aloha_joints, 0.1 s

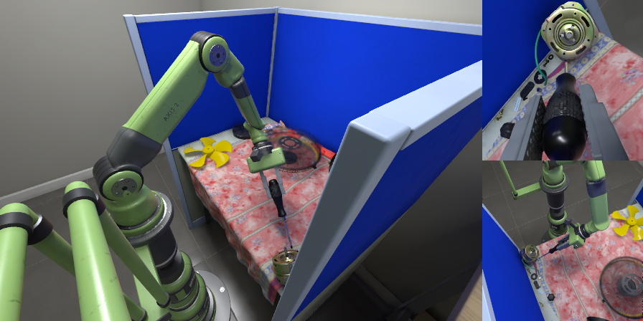R joints -6 46 107 -76 74 -24, 360 -138 160, -17 -75 -64, -83 46 -33, 31. Camera 47 -410 646, 42 63 -65, 83 -56 0
[-0.098, 0.803, 1.875, -1.329, 1.284, -0.421, 0.30]

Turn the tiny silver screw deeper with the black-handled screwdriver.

[-0.097, 0.790, 1.892, -1.345, 1.256, -0.895, 0.00]
